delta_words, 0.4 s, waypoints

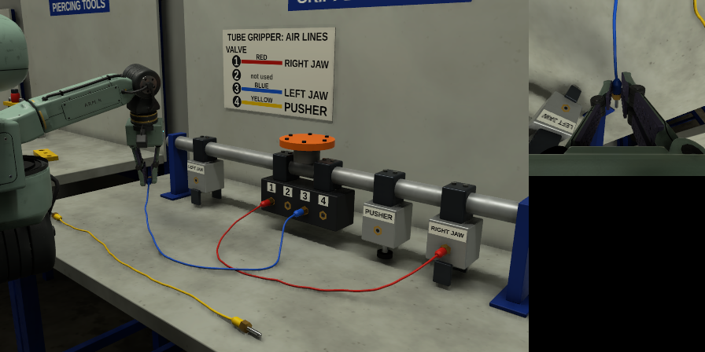R -291 330 1241, -3 98 21, -99 -1 -10, 13. Base. Camera 1263, 0 26 97, 100 0 0

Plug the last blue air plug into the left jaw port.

R right 13 up 8 away 3 cw 26 tipright 1 close 13 B500500500
